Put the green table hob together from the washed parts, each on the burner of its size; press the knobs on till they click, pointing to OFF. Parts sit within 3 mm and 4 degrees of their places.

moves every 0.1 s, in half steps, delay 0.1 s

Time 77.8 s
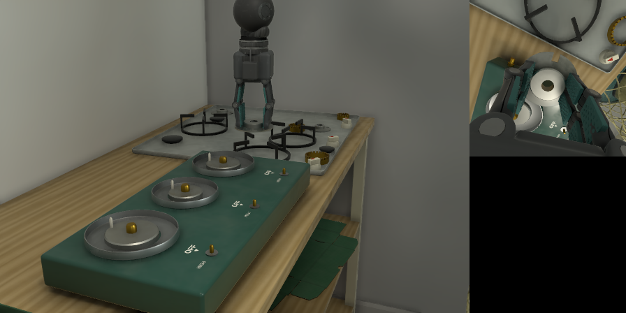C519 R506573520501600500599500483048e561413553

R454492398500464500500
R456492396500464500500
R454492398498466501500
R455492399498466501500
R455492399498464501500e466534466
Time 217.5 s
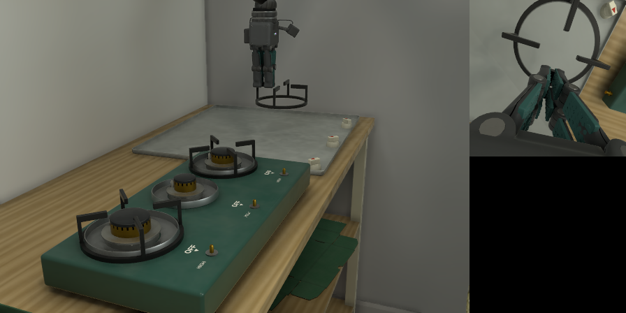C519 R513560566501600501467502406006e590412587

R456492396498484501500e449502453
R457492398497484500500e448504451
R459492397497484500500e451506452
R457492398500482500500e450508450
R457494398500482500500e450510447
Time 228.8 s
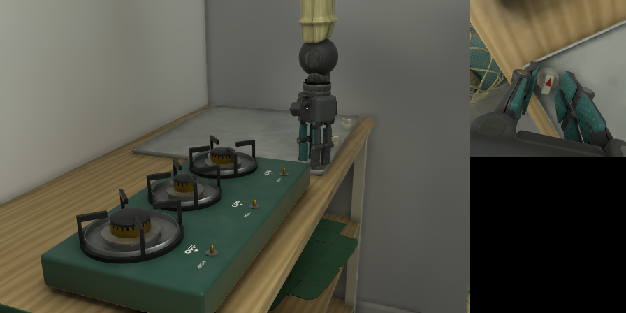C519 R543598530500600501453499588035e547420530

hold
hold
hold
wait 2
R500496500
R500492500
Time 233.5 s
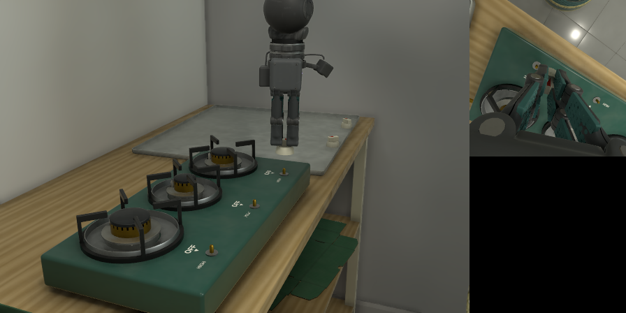C519 R520571477500600499491499400011e557407520

R487496465500462500500e484520516
R488498466500462500500e483522517
R485496469498462501500e484522516
R487496468498462501500e483522514
R486496466501460502500e481524511
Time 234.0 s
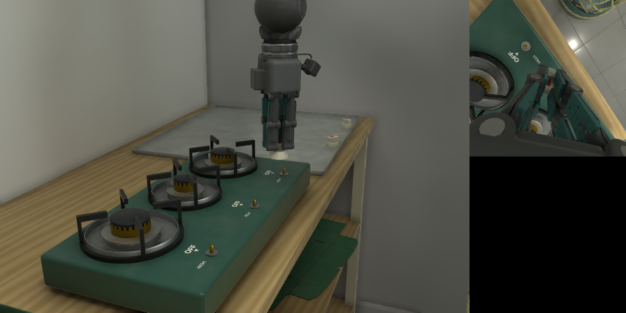C519 R517570469500600499524499403011e553412524

R486496466501460502500
R487498468500462500500
R487496468498462501500
R487498468498462501500
R487496468500462500500
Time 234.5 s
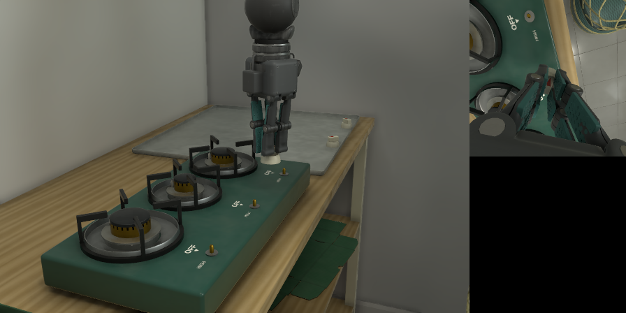C519 R513569459500600499561499420011e548418527

R486496466500462500500e480528507
R486498466500462500500e480528507
R487496468500462500500e482528503
R488498466501460502500e483526500
R486496466500460503500
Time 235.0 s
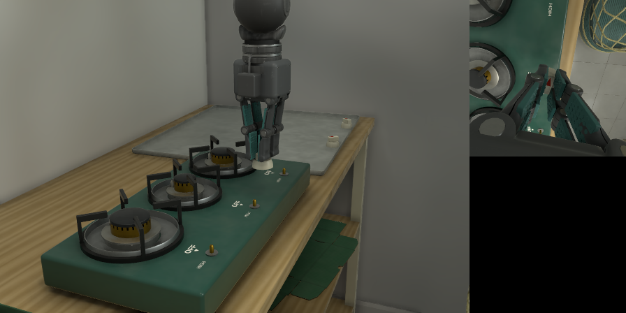C519 R509568450501600499585499448011e543425528

R488498466498462501500
R487496468500462500500
R488498469500464500500
R492498481500478500500
hold
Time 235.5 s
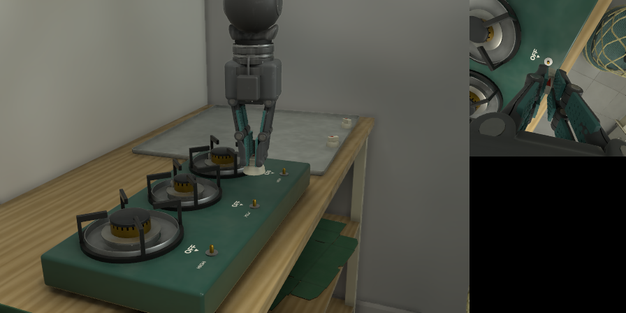C519 R505568441501600500598499482011e539432527

hold
hold
R494498485500484500500e492514499
R489498471500466500500e484526494
R486498466501462502500e483528490
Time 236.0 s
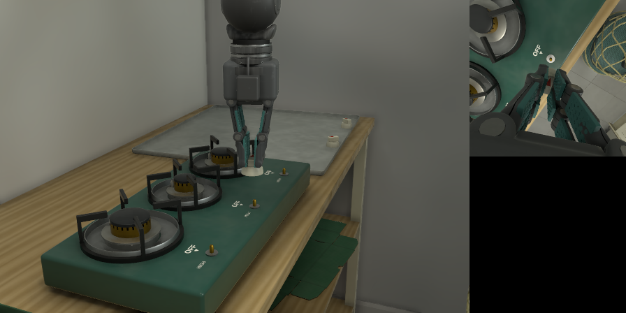C519 R504567439501600499599499490011e538433527

R486496466501462502500
R487496468500460500500
R487496468500460500500
R486498466498462501500
R488498466498462501500e486526488
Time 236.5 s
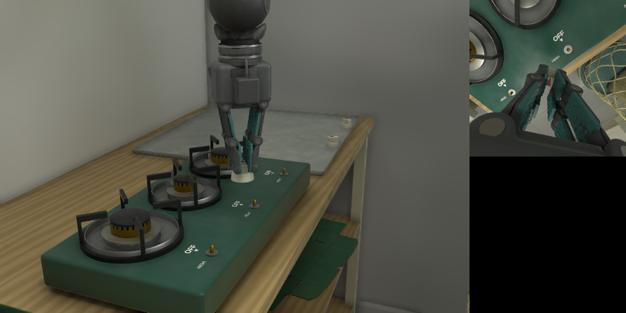C519 R500567430501600500596499527011e533441523

R487498468500462500500e486528488
R487500468501462502500e486530483
R486502466500462503500e487526482
R487504468500462500500e488526479
R487504468500462500500e489526481
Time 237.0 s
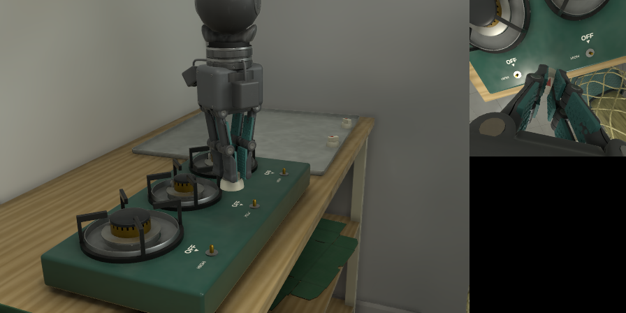C519 R497567421501600501580499560011e530448519

R487506468498460501500e489528481
R489512474498460501500e488528484
R492514479501462502500e490528485
R496516483501466502500
R496514491500472500500
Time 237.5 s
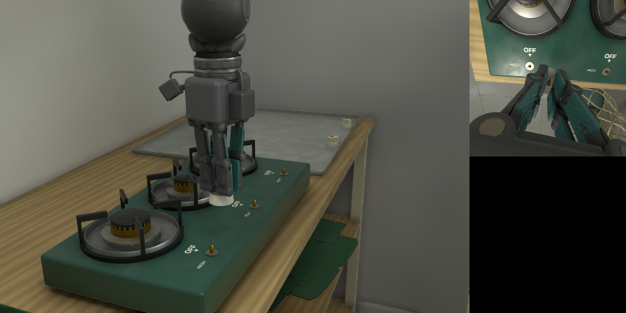C519 R493569414501600501556499583011e526456514

R498510497498480501500
R500508500498486501500
hold
hold
hold
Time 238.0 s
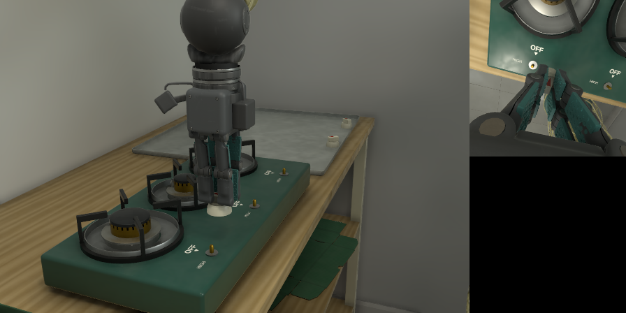C519 R493572412500600501537499593011e525459514

R498500494
R494502485
R491506474
R491512470
R491522474e493524473
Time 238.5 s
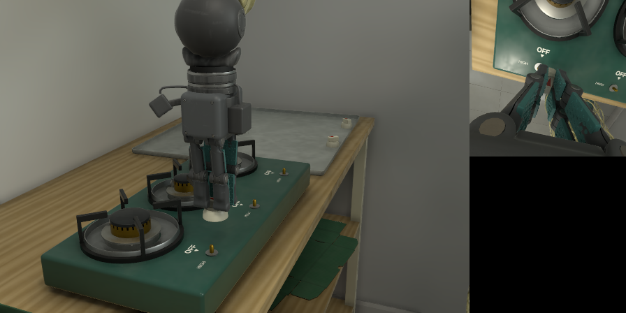C519 R491572409500600501538499593011e525460511

R492534481e491532477
R497538490e492528486
R499534496e495522489
R500526500
R501520502
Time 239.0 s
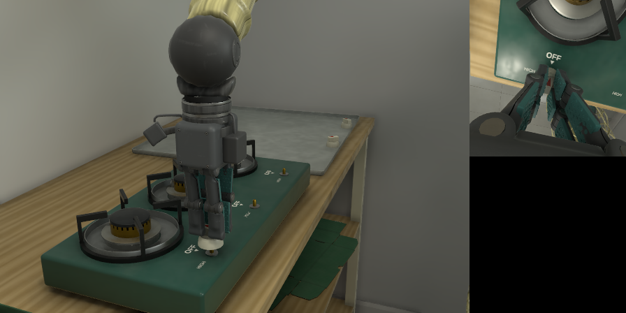C519 R490581404500600501537499593011e523467506

R500514500
R500510500
R500504500
hold
R500504500
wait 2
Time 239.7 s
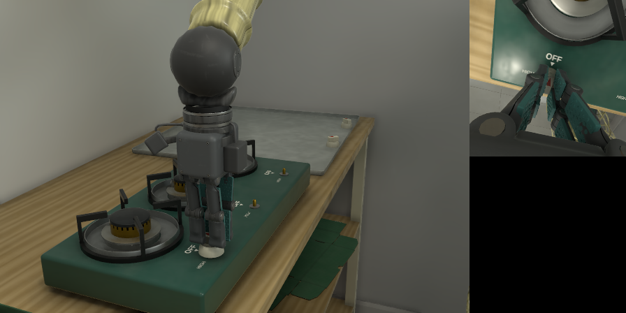C519 R490584405500600501538499593011e523468505

R500510500
R500516500
R500524500
R500530500
R500536500502498499500
R500538500
R500540500
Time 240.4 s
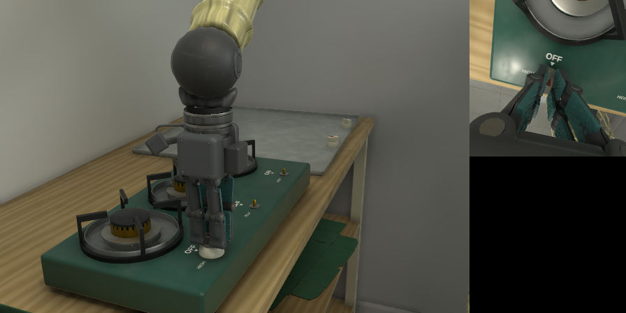C519 R490584405500600501537499593011e523469504

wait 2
R498530501
R498520501e497514502
R500512500
R500504500
R500500500
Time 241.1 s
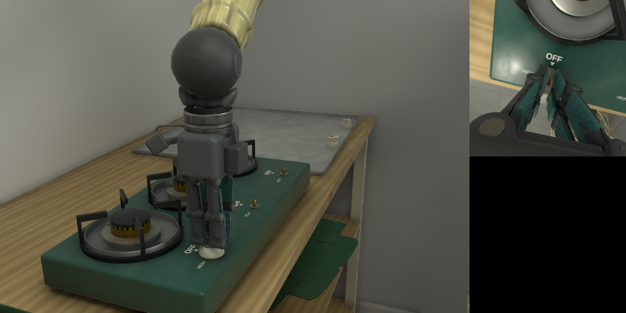C519 R490584405500600501537499593011e523469505

R500498500
hold
hold
R500496500500500500512
hold
hold
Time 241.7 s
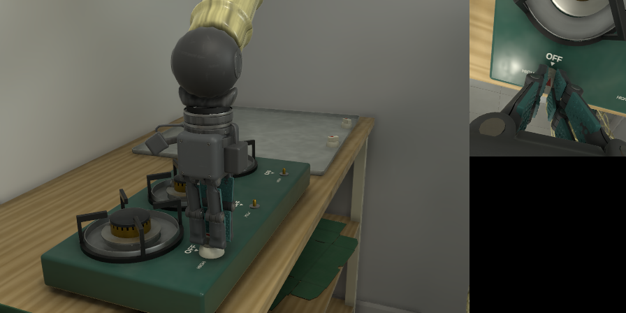C519 R490584405500600501537499593018e523468505

R500500500
hold
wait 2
R500490500
R501478502
R503462505
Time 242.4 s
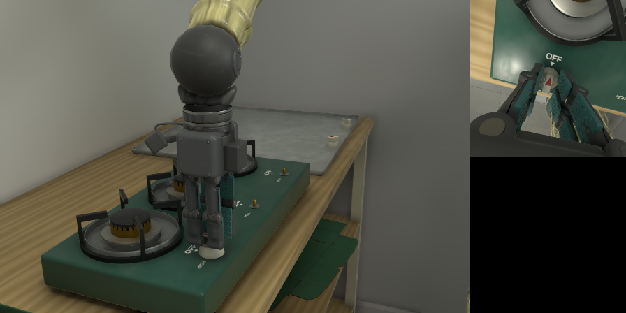C519 R490583405500600501537499593023e523468505

R506454513500502500512e506474523
R514454537500508500500e508466543
R525462563500516500500e513456560
R532474580499524498500e517454572
R539486585500530497500e519456572
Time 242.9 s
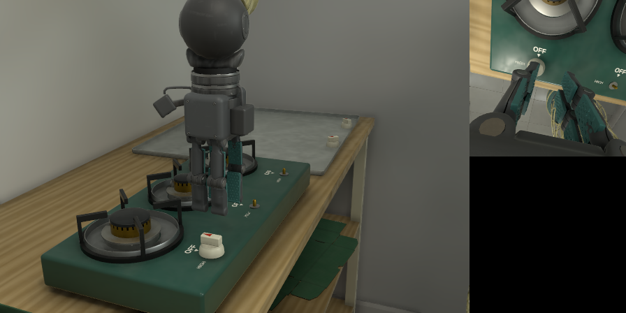C519 R492573410500600501541499591035e526458514

R538496588502536499500e521460571
R539504593502538499500e523464570
R539506593499538498500e525466570
R539506593499538498500e528468566
R538506591502538499500e528468564
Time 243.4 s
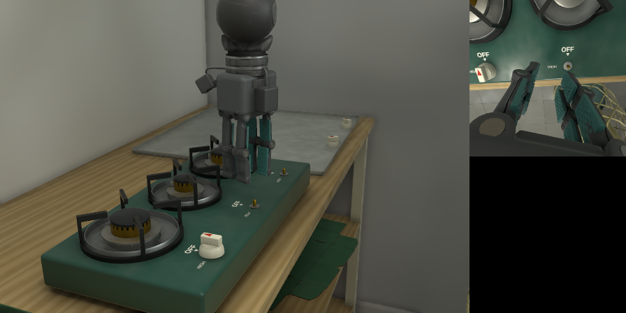C519 R504571437500600500570500572035e532447534

R539506590502538499500e531470564
R538506588502538499500e532472563
R536506592502536499500
R536506592502536499500
R538506591502538499500e540476563
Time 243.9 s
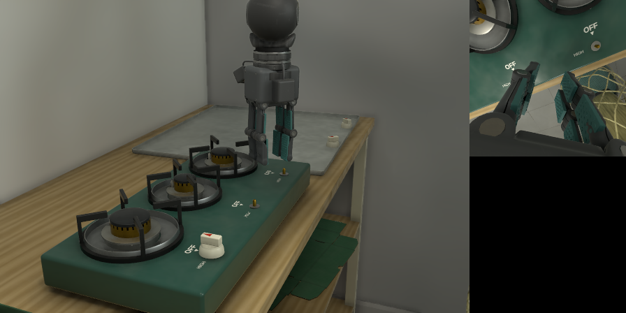C519 R514573462500600500590500543035e541439551

R539508590500538500500e540482567
R538508591500538500500e544482565
R538506591502538499500e546482561
R539506590502536499500e547486562
R538506591502536499500
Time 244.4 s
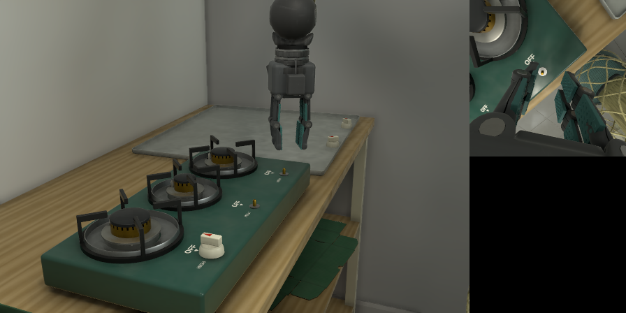C519 R525574487500600500600500507035e553433569

R538506591502536499500
R538506591502538499500e556494565
R538506591502538499500e561500569
R538508591502536499500e565500567
R536506592502536499500e568500565
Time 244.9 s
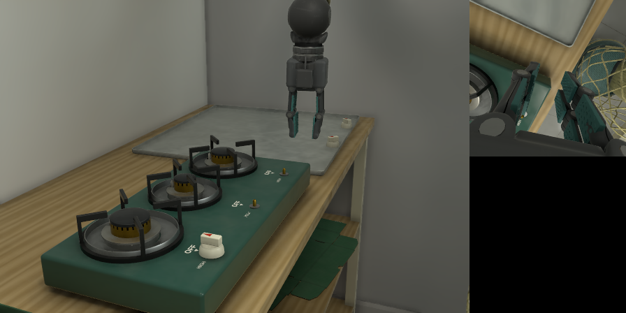C519 R536576512500600500596500472035e569431587

R536506592502538499500e574502566
R538506591502538499500e578506565
R538506591502538499500e581508563
R536506592503538500500e584510560
R536506592503536500500e589512557
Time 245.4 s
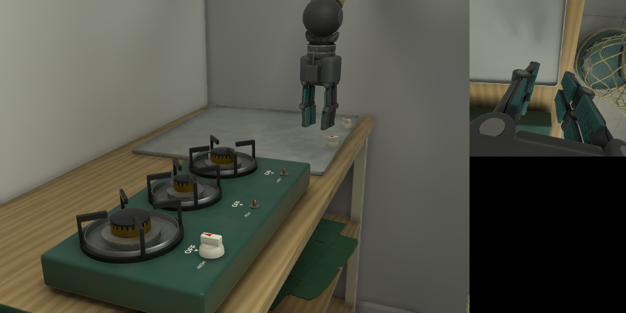C519 R546578537501600499580499440035e591433606

R537506594502536499500e593512552
R537506594502538499500e594512546
R535506591503538498500e589514540
R532512583503538498500e576514532
R529516575503536500500e565510522
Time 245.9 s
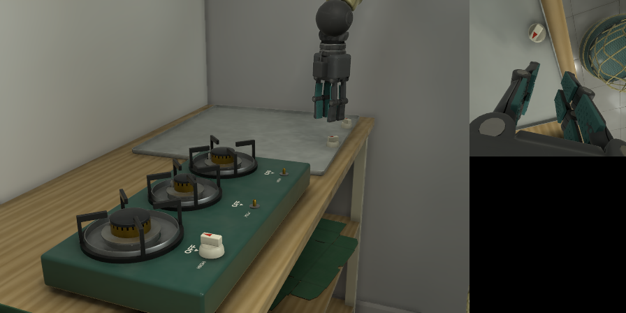C519 R557580561501600499554499416035e617437621

R522520558503532500500e539508514
R516524543503530498500e517510510
R507522524503522498500
R501516509502514499500
R500508503
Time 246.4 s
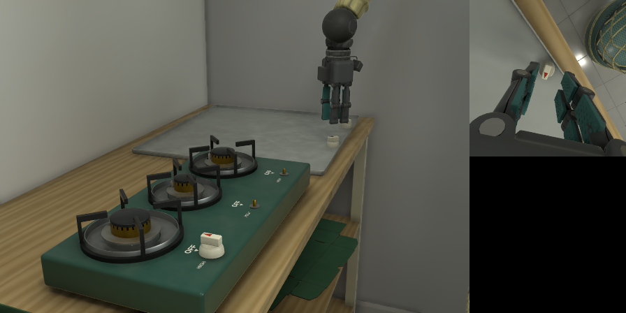C519 R562586575501600500528500404035e628441625

hold
hold
hold
hold
hold
R498516497
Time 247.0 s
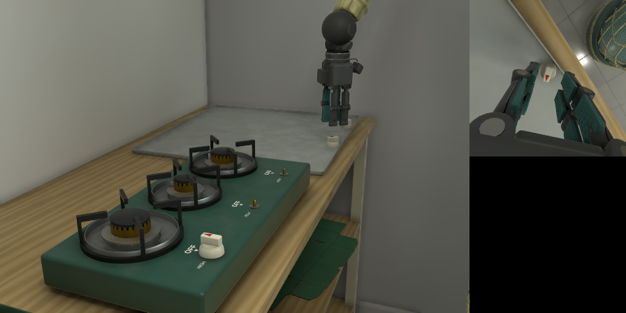C519 R562587576501600500525500403035e627442625

R498534497e483530510
R499538498e484534512
R500532500e487528509
R502526499
R502520499501502502500
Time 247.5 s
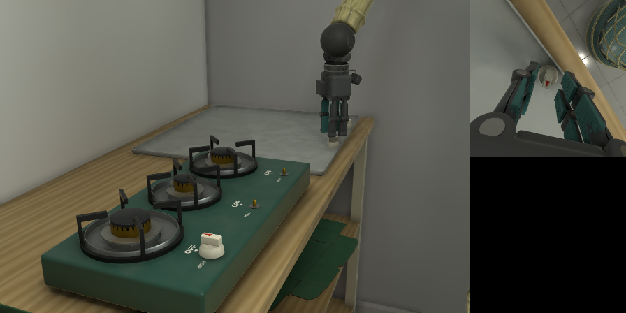C519 R562594575501600500526500403035e623448627

R500514497
R500510500500500500500
R500506500
hold
hold
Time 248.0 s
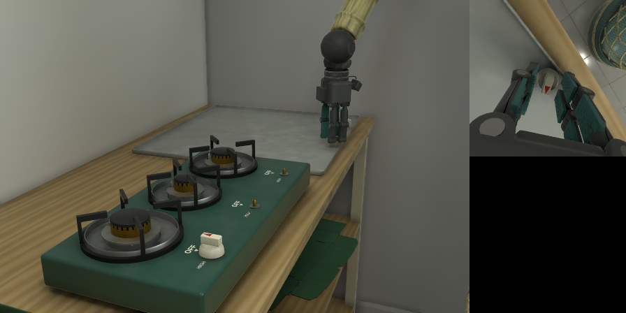C519 R562598575501600500525500403035e621451628

R500498497500500500465
hold
R500500500
hold
hold
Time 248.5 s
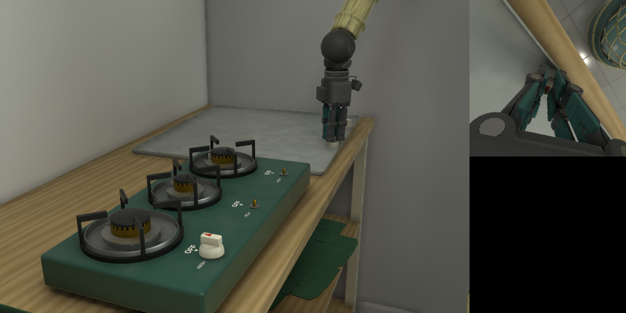C519 R562598575501600500525500403011e621451628

hold
R499490498
R499476498
R499458496e520472493
R499446491e522464489
R490436473500504500500e510458483
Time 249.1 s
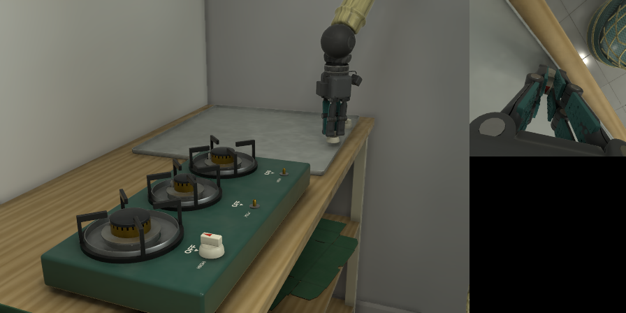C519 R562593575501600500525500403011e624447627

R479434453500508500500e494458477
R470440433500512500500e470466475
R465452419500516500500e445472471
R462464412500520500500e425474463
R458474407497520500500e414476455
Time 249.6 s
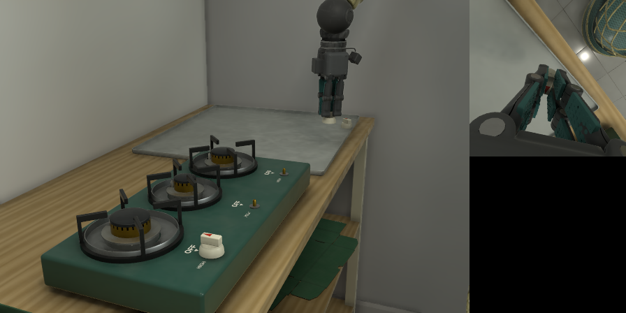C519 R557578564500600501518501402011e618436621

R459480404497520500500e410480449
R459482404498520501500e411478443
R459484404498520501500e413478437
R459484404498520501500e415480433
R458484402498520501500e420482429
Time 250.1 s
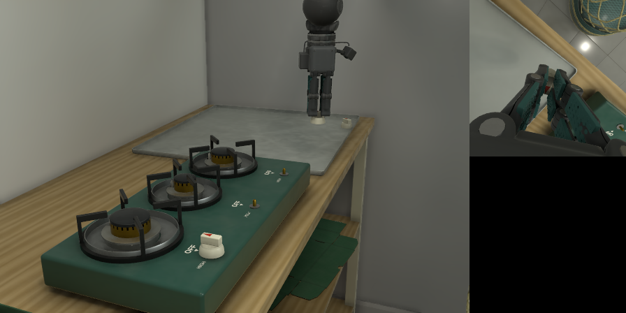C519 R545572536501600502497502400011e593429605

R456484404497520502500e426482427
R458486402498520501500e430484425
R458486407498520501500e434488424
R462492412498520501500e441490427
R464498422497520500500e447496432
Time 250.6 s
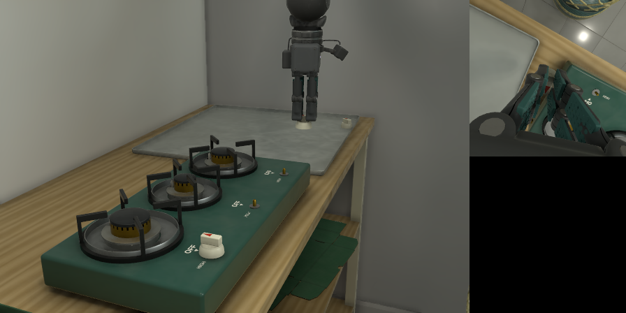C519 R533568511501600502479502402011e572424584

R473508438497518500500e455502444
R480516455498516501500e462506456
R487518475498512501500
R493516490498508501500
R499510498
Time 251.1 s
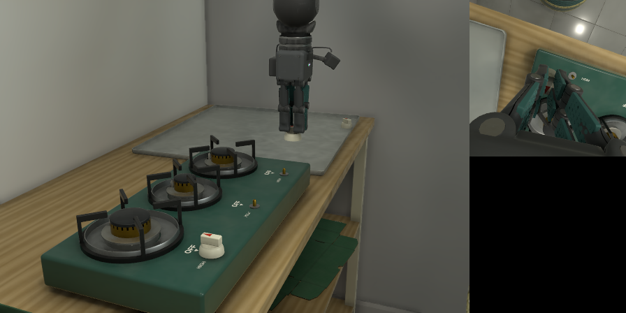C519 R526570496501600501464502407011e560424570

hold
hold
hold
R495500486
R490502473
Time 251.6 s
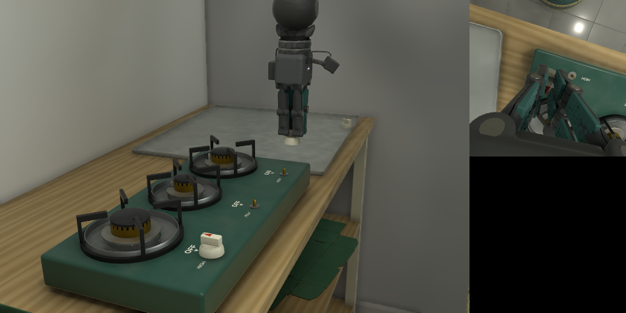C519 R526571495500600501462501407011e559425569

R484506457e473508463
R481512450e467514457
R483524456e464518457
R488534466e466522463
R494536482e473522473
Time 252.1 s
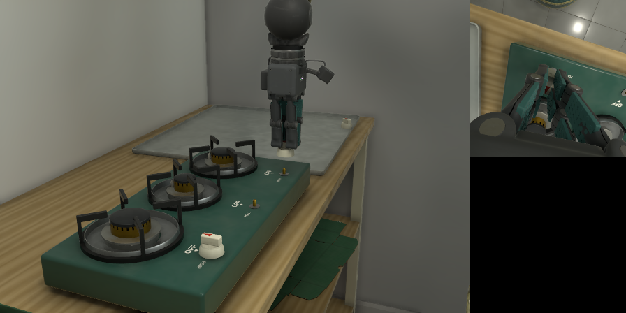C519 R522575484501600501462501407011e552427559

R498532494e480518482
R500528500e486516490
R501522502e489514491
R499514498e493508493
R500508497e494506495
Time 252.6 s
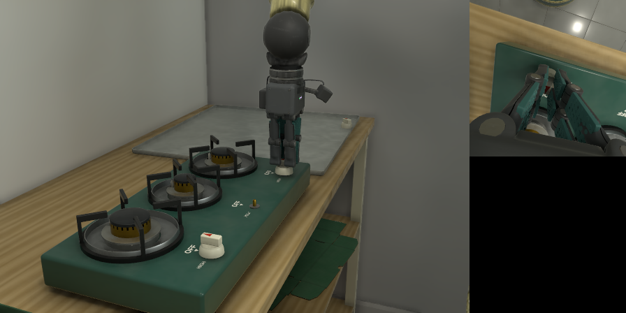C519 R521583483501600501462501407011e546432554

R502506499
hold
hold
R500510500
R500516500
R500524500
